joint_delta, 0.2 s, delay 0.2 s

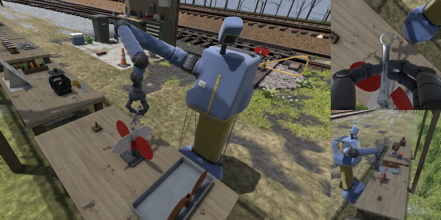R joints 126 47 -119 128 -74 17 42, 605 -249 259, 0 0 -100, -59 81 0, 10, tips 0 -19 159, 15 14 160, -15 14 161. Torso joints 624. Base. Camera 1203 503 945, -63 -54 -56, -68 73 6

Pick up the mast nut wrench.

R494490505491504497516490t500515491i500489494m500488494 B500500500
